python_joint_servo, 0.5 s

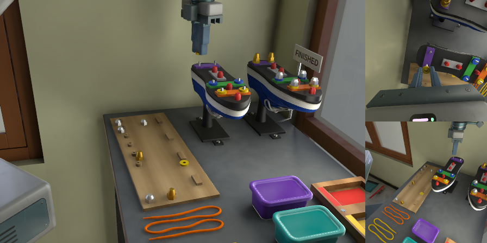R joints 0 48 -11 62 9 70 11, 707 -63 979, 1 0 -100, -37 -93 0, 19. Torso joints 511. Base. Camera -107 -527 1229, 76 47 -44, 54 -84 3
arm.servo_j([-0.001, 0.843, -0.193, 1.088, 0.149, 1.216, 0.200])
arm.gripper.move(0.019)
torso.move(0.511)
base.move(0.000, 0.000, 0.000)

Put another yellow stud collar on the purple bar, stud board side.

arm.servo_j([0.000, 0.850, -0.191, 1.112, 0.151, 1.184, 0.197])
arm.gripper.move(0.000)
